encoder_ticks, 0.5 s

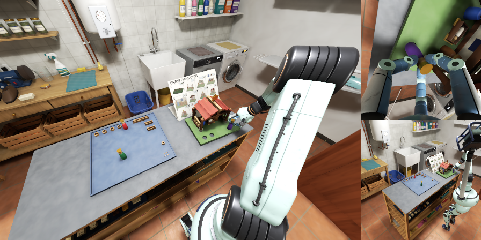R joints 59 31 105 47 43 -90, 342 -393 97, 41 12 -91, 91 -10 40, 16, tips 0 -14 146, 15 9 146, -13 8 146. Torso joints 292. Base. Camera 41 171 684, 60 -33 -73, -48 -87 0
2720,2405,3243,2578,2542,1025,16,0,-14,146,15,9,146,-13,8,146,292,0,0,2048

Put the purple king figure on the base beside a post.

2719,2420,3245,2592,2529,1008,1,0,-6,142,5,4,142,-2,0,139,292,0,0,2048
